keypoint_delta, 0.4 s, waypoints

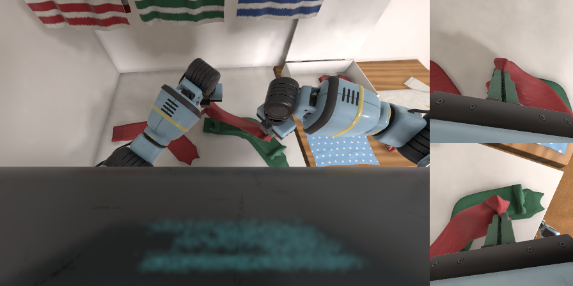R 199 494 306, 21 97 14, 56 0 -83, 4. L -32 493 443, 0 91 41, 100 0 0, 4. Base. Head 0 62. Camera 728, 0 88 47, 100 0 0

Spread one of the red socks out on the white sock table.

R445501510491501501498501495 L442501503497502495488501493
